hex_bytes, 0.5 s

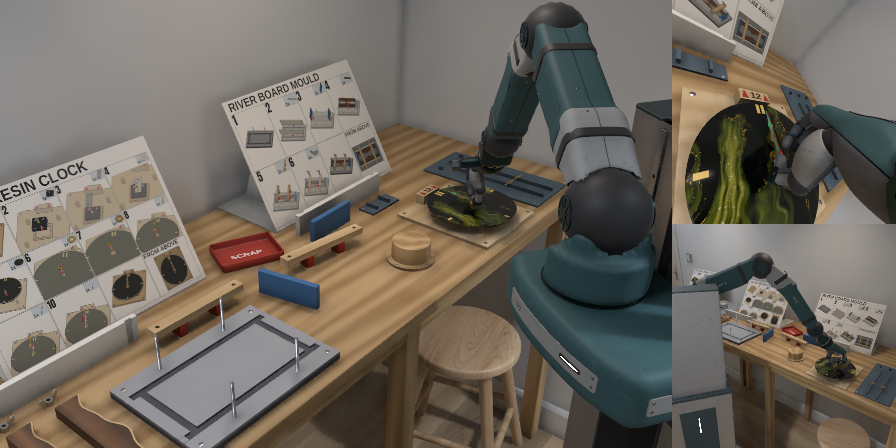R 307 788 1561, 0 100 6, -4 -6 100, 5, tips 17 32 106, 18 59 108, 6 44 75. Base. Camera 1682, 0 48 88, 100 0 0

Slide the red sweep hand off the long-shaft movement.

800800800800800800FF07FC8257FC80D7B3803800800800800800800
